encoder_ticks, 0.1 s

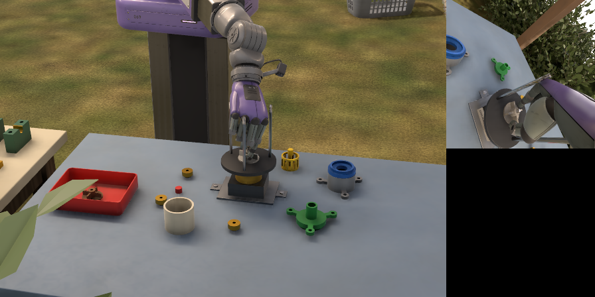R joints -43 79 67 -23 -45 17, 559 402 903, 14 -18 -97, 83 55 2, 15, tips 15 24 122, 15 71 123, 6 36 86, -8 32 78, -18 33 70. Torso joints 702. Base. Camera 1735 777 1561, -83 -30 -47, -33 94 -2
1564,2950,67,1781,1540,2236,15,15,24,122,15,71,123,6,36,86,-8,32,78,-18,33,70,702,0,0,2048

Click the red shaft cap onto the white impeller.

1564,2956,65,1783,1535,2232,14,15,24,121,15,72,123,6,37,87,-8,32,78,-18,33,70,702,0,0,2048
